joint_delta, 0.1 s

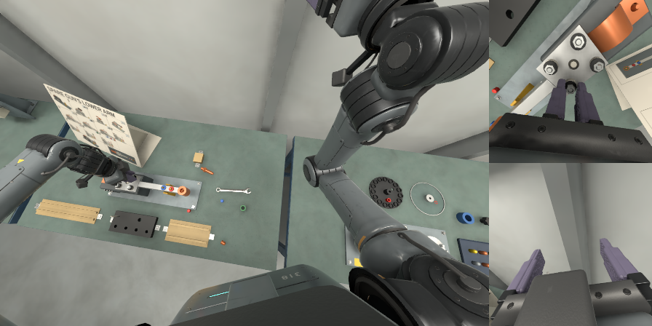R joints 43 5 -5 136 8 -97 -1, 538 -240 669, 99 0 -14, 0 -100 0, 94. L joints 83 62 -104 90 -70 -4 44, 469 425 151, 0 0 -100, 96 27 0, 19. Torso joints 582. Base. Camera 211 -11 826, 30 -7 -95, -21 -98 0

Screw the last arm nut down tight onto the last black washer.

R499500500500500500500500 L474502536496486490778500 B500500500
